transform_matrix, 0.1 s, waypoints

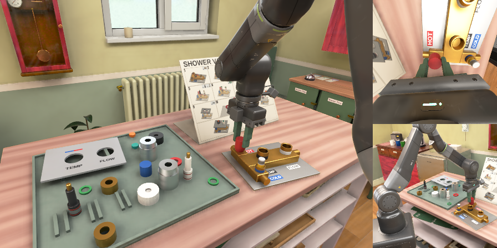R 563 89 68, 0 0 -100, -87 -49 0, 32. Base. Camera -36 252 418, 89 1 -45, 3 -100 3
matrix: 0.491 -0.871 0.001 0.563 -0.871 -0.491 -0.002 0.089 0.002 0.000 -1.000 0.068; gripper: 0.032
base: 0.000 0.000 0.000

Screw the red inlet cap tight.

matrix: -0.054 -0.999 -0.001 0.563 -0.999 0.054 -0.002 0.089 0.002 0.001 -1.000 0.064; gripper: 0.022
base: 0.000 0.000 0.001
